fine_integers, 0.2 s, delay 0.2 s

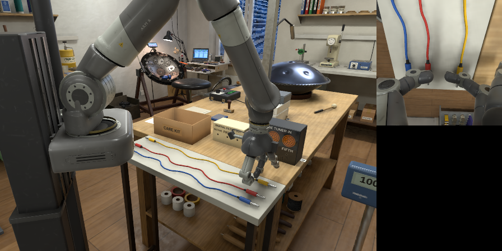R 547 -52 42, 0 0 -100, 79 62 0, 20, tips 0 -23 158, 30 122 160, 0 20 160, -30 122 160. Base. Camera 172 -726 522, 20 91 -36, 98 -22 0
54675,-5184,4187,-13743,-28218,49,2034,0,-2317,15776,3034,12166,15973,0,2047,16032,-3034,12170,15970,0,0,0

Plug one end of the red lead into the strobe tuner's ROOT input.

52398,-5270,4301,-14066,-28322,-551,2083,0,-2343,15794,3034,12597,15545,0,2083,16049,-3034,12601,15542,19,0,-2
